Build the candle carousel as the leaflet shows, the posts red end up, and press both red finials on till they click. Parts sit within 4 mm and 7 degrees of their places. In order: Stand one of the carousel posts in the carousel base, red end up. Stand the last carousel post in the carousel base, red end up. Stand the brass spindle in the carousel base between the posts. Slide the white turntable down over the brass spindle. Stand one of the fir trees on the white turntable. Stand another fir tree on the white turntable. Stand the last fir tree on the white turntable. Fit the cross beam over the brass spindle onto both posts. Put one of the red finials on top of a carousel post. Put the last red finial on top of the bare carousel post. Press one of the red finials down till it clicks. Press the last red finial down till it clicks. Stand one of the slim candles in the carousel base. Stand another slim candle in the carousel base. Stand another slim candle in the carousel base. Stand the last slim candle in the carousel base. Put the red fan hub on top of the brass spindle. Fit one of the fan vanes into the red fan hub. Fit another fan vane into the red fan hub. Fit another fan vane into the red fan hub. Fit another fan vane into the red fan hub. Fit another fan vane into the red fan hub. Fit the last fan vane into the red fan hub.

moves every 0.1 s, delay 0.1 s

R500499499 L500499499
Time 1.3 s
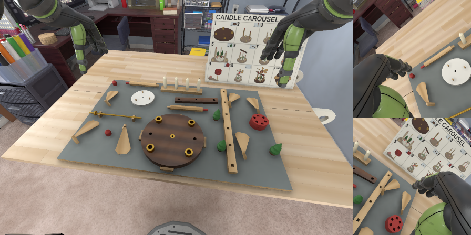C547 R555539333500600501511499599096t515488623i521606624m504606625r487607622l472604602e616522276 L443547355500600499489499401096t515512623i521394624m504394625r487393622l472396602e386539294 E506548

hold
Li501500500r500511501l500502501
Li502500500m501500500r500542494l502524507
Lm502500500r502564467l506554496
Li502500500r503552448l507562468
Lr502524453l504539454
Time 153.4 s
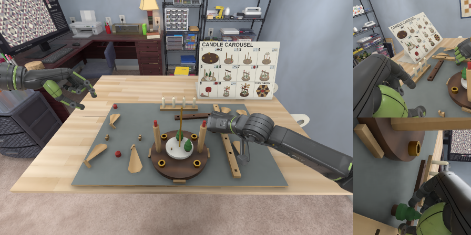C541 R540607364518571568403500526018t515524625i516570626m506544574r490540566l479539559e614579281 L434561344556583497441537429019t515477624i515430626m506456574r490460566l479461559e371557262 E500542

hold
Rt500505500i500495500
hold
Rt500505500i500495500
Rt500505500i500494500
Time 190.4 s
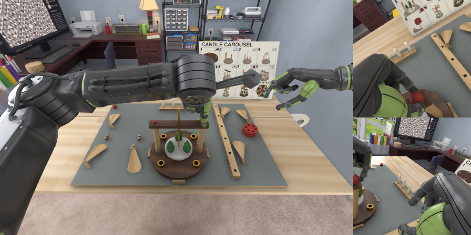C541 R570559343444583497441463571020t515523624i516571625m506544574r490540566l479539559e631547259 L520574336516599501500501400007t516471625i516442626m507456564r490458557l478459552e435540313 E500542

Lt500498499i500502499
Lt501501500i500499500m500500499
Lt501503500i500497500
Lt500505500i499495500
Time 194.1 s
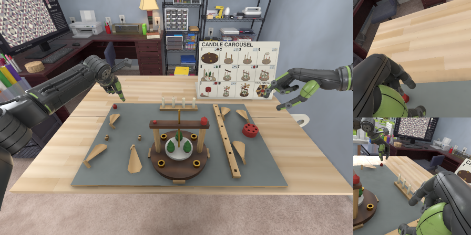C541 R571559343444583497441463571020t515523624i516571625m506544574r490540566l479539559e631547258 L434598401518598509544500410018t515476624i515430626m507456574r490460566l479461560e405555303 E500542

L468518505500495500500
L478511503
L490505501501499500500
hold
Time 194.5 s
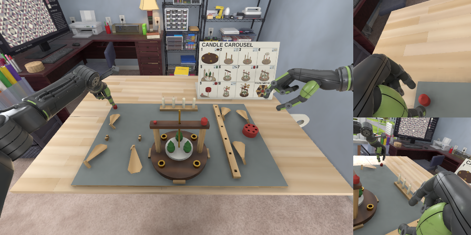C541 R571559343444583497441463571020t515523624i516571625m506544574r490540566l479539559e631548258 L420606404518598510550499413018t515476624i515430626m507456574r490460566l479461560e404558302 E500542

hold
L499498499
hold
L500500499
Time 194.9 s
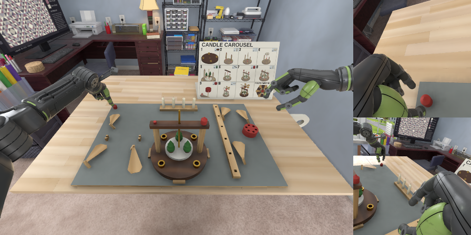C541 R571559343444583497441463571020t515523624i516571625m506544574r490540566l479539559e631548258 L419606404518598511550500413018t515476624i515430626m507456574r490460566l479461560e404559302 E500542

L502508499
L504517500
L504519501
L503515501
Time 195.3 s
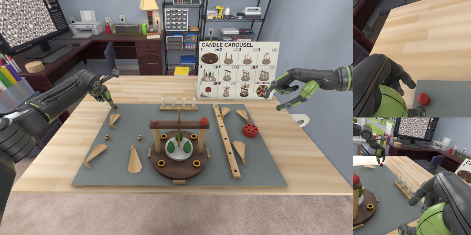C541 R571559343444583497441463571020t515523624i516571625m506544574r490540566l479539559e631548258 L420610405518598511550500413018t515476624i515430626m507456574r490460566l479461560e405561303 E500542

L501508499
hold
Lt500495500i500506500
L499501499
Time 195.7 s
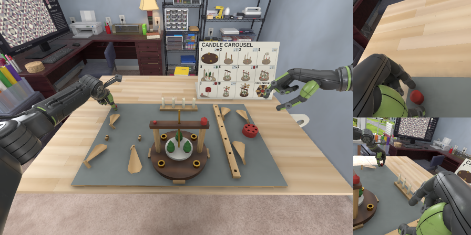C541 R571559343444583497441463571020t515523624i516571625m506544574r490540566l479539559e631548258 L421614405518598511550500413018t515476624i515430626m507456574r490460566l479461560e406563303 E500542

Li500506500
Lt500494500i500506500
Li500506500
Lt500493500i500506500
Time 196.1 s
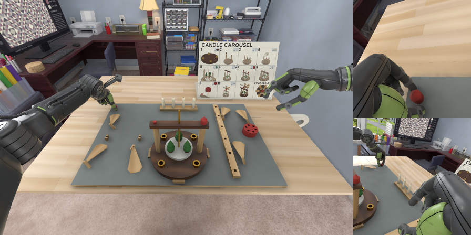C541 R571559343444583497441462571020t515523624i516571625m506544574r490540566l479539559e631548259 L421614405518598511550500413013t515474625i515437626m507456574r490460566l479461560e406563303 E500542

Lt500491499i501506500
Lt500490499i501507500
Lt501491498i501505498
Lt501486496i501510496m500500498r500500498l500499498
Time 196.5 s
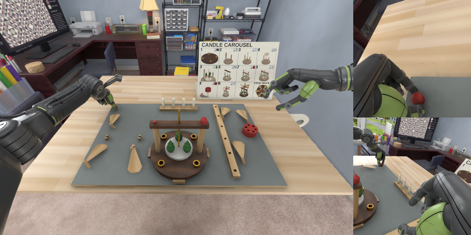C541 R571559344444583497441462571020t515523624i516571625m506544574r490540566l479539559e631548259 L421614405518598510550500413009t515473626i516442627m507456574r490460566l479461560e406563304 E500542

Lt502480494i503514494m500500497r500500497l501500497
Lm500500497
Lt502480494i503514494m500500497r500500497l501500497
Lm500500497r500500497
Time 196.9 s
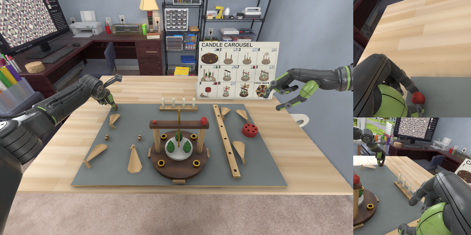C541 R571559344444583497441463571020t515523624i516571625m506544574r490540566l479539559e631548259 L421614405518598510550500413008t515472625i517443626m507456571r490460564l479461557e407563304 E500542

Lm500500497l500500497
Lm500500497r500500497l500500498
hold
L498496499t503481495m500500497r500499497l500499498
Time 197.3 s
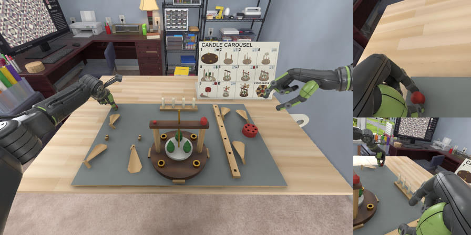C541 R571559343444583497441462571020t515523624i516571625m506544574r490540566l479539559e631548259 L421614405518598510550500413007t515472625i518443625m507456568r490460560l479461554e407563304 E500542

L499485499
L504474495500501500500t503484496i500513496m500500497l500499498
L511471485500503500500t503489497i500509497m500499498r499499498
L519470475500505500500t503491498i500508498r499499499l500499499
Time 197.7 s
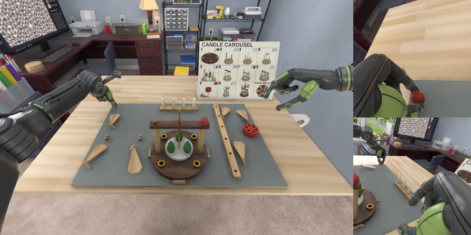C541 R571559343444583497441463571020t515523624i516571625m506544574r490540566l479539559e631548258 L422609404518598510549500413007t515470625i517442626m507456565r490459558l479460552e405560302 E500542

L525469469500507500500i502510497r499498500l500499500e480487488
L529469466500508500500t501489497i502512496
L531470465500508500500t500488497i502513496r500499500
L532471464500508499500t500486496i502515495r500499499
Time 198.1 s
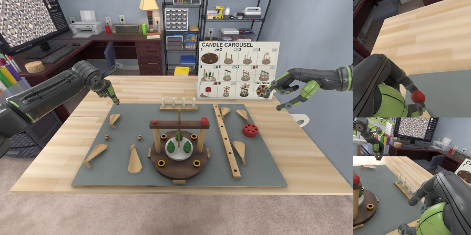C541 R571559343444583497441462571020t515523624i516571625m506544574r490540566l479539559e631548258 L432596392519598509541501409008t517471625i516441626m507455563r490458557l478459552e396555297 E500542

L532473463499508499500t500484496i502516495l500500499
L532475462499509500500t501483495i503517494
L533476462499509500500e496489497
L533477461499508500500t501484495e498487498
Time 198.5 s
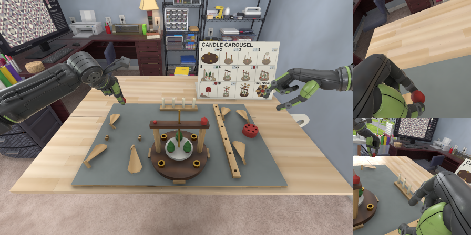C541 R571559343444583497441463571020t515523624i516571625m506544574r490540566l479539559e631548258 L446584377520598507530501405003t516468625i516444626m507455563r490457556l478459551e392552293 E500542

L534477461499508500500m500500499
L534477461499508499500t499501501i499497502m500501511r500503510l501502509
L534477462499509499500t499500502i499498502
L534477462499509500500
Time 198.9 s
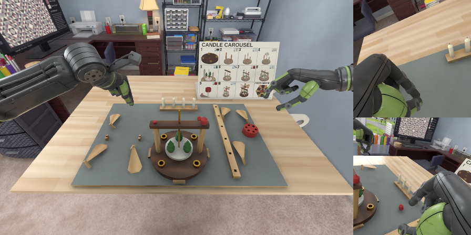C541 R571559343444583497441463571020t515523624i516571625m506544574r490540566l479539559e631548259 L461575360520598505518501402000t516462623i517450624m507456565r490458558l478459552e392547293 E500542

L534477461499508500500t500496500i500501500
L532483463499508500500t500495500
L520492476t500493498i501506498m500500499r500500499l500500499e507491505
Lt501488496i502512496m500500497r500500497l500500497
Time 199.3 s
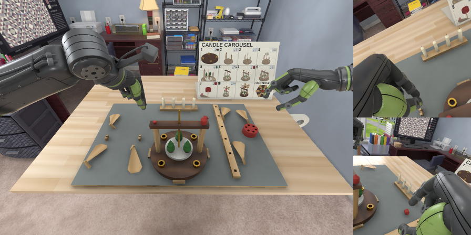C541 R571559343444583497441463571020t515523624i516571625m506544574r490540566l479539559e631548259 L476566344520598502506501400000t515461625i517448626m507456574r490460566l479461560e396542297 E500542

Lt501495498i501506498l501500497
L498499499500500500500m500500497r500500497
Lt501496499i501503499m500500497r500500497l501499498
Lt500496499i500499500m500500499r500499499l500500499
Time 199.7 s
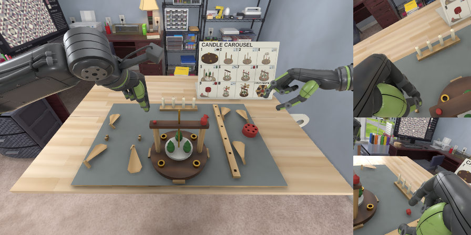C541 R571559343444583497441463571020t515523624i516571625m506544574r490540566l479539559e631547259 L478565342520598501505500400000t515461625i517451625m507456571r490460563l479461557e397540297 E500542

Lm500501501r500500501l500500501
Lt500496499i500498501m500501503r500500503l500501502
Ll500500502
Lm500500502r500500502l500500502
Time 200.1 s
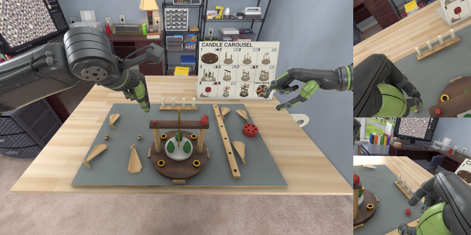C541 R571559343444583497441462571020t515523624i516571625m506544574r490540566l479539559e631548259 L478565342520598501505500400000t515462625i517450625m507457571r490460563l479461557e397540298 E500542

Lt501493498i501504499m500499500r500499500l501500500
R498500499 L498499499i500504498m500499498r500499498l500500499
R494505505499504499500 L492499499502504498500m500500497r500500497l500500498
R488512511497509498500 L483498499503508496500m500500497r500500497l500500498
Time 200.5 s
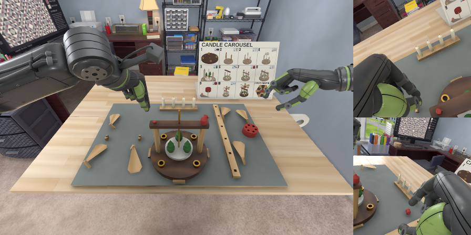C541 R570560344444583498441463572020t515523624i516571625m506544574r490540566l479539559e631548259 L477565342521598501504501400000t515460625i517449625m507456571r490459564l479461558e397540297 E500542

R482519516495513497500t500505499i500495499m500500499r500500499l500500499 L474497500504511495500i501504499l500499498
R480523521495516496500t500501500i500499500m500499500l500500501 L469497500506514494500
R479524522495517496500t500503500i500497500l500500499 L468497500506515493500m500500499
R480524522495518496500t499498501i499501501m500500501l500500501 L469497500505515493500
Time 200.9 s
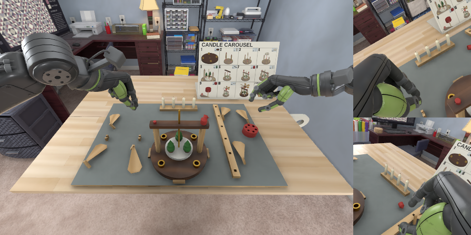C541 R563569352448586502456471585016t515525624i516569625m506543574r490540566l479539559e630548262 L467564342529596504486508401000t515459624i517448626m507456569r490459561l478460555e385546287 E500542

R480524522495518496500i499501500 L469497500505515493500t500496498
R480523523495517497500r500500501 L469497500506515493500
R480523523494517497500e485490528 L469496501506515493500
R480524523494518497500e483491529 L469497501506515493500
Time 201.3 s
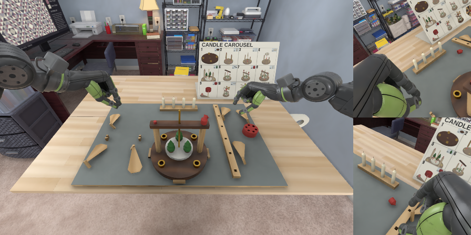C541 R555580363454588507478481596018t515524625i515570625m506543575r490540566l479539560e626546272 L454563342540592503465519408000t514459624i517448626m507456568r490459561l478460555e375551271 E500542

R480524523495518496500 L468497500505515493500i501503499
R481525522494517496500 L469497500505515493500r500500499
R481524523494518497500 L473497501505514493500i500503499e497503491
R481524523494518497500 L477498500505513494500e499503496
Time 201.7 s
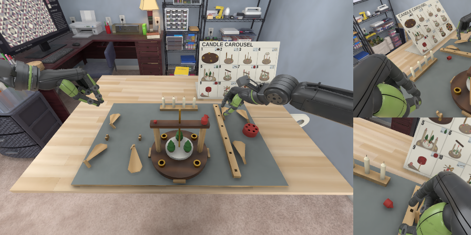C541 R546591373461591509503491600018t515524625i515570625m506544575r490540566l479539560e618544285 L441561343551586500449530420000t514459624i518448626m507456568r490459561l478460555e371554262 E500542

R482523522495516497500 L483498500504510496500e500502500
R484521519495515497500 L488498499502506497500t501496499
R488516514496512498500 L495498498501503499500
R492510509498508498500 L500499498
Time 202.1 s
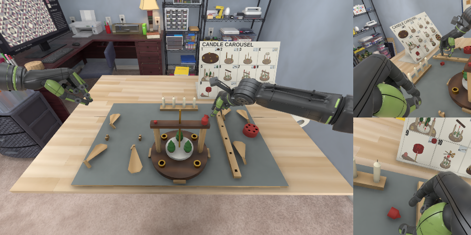C541 R539601383467594510527499596018t515524625i515570625m506544575r490540566l479539560e604546298 L434561343556583498442538428000t514459624i517448626m507456568r490459560l478460555e371554260 E500542

R497505504499504499500 L502498499500501500500
hold
hold
hold
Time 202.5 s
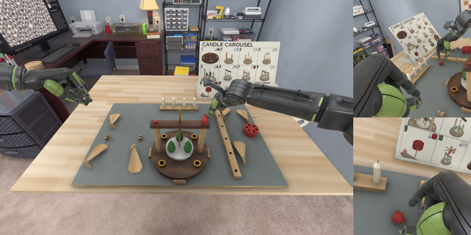C541 R537604385468594510532500595018t515524625i515570625m506544575r490540566l479539560e599547302 L434561343556583497441538429000t515459624i517448626m507456568r490459560l478460555e371555261 E500542

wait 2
L502499498
L503499498t501497499
hold
L502499499
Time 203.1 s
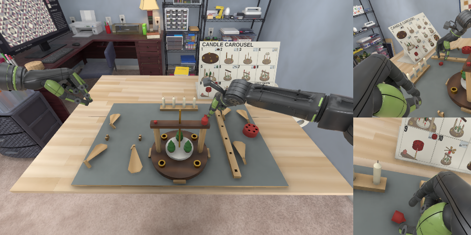C541 R537603385468594510532500595018t515524625i515570625m506544575r490540566l479539560e599547302 L434561343556583497441538429000t515460624i517448626m507456568r490459560l478460555e371555260 E500542

hold
Li501503499
R500501500
R497509500
R495516501500500499500
R494517501
